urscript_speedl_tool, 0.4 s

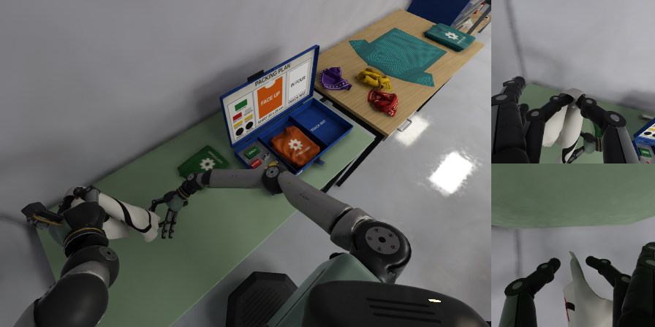R -358 917 285, -74 34 -58, 63 4 -77, 38, tips 0 -29 145, 23 101 131, 0 27 146, -23 98 133. L -378 480 198, -62 37 69, 69 -17 71, 0, tips 0 10 145, 23 -78 145, 0 -7 146, -23 -78 145. Base. Camera 1053, 2 85 52, 100 -3 0

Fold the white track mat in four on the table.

speedl(in_tool([-0.001, 0.001, -0.003, 0.00, 0.00, 0.00]), a=5) # right
rq_move(176) # right
set_thumb([0.000, 0.000, 0.000]) # right
set_index([0.000, 0.000, 0.000]) # right
set_middle([0.000, 0.000, 0.000]) # right
set_ring([0.000, -0.003, 0.002]) # right
speedl(in_tool([0.000, 0.000, 0.000, 0.00, 0.00, 0.00]), a=5) # left
rq_move(255) # left
set_thumb([0.000, 0.000, 0.000]) # left
set_index([0.000, 0.000, 0.000]) # left
set_middle([0.000, 0.000, 0.000]) # left
set_ring([0.000, 0.000, 0.000]) # left
set_base([0.000, 0.000, 0.000])
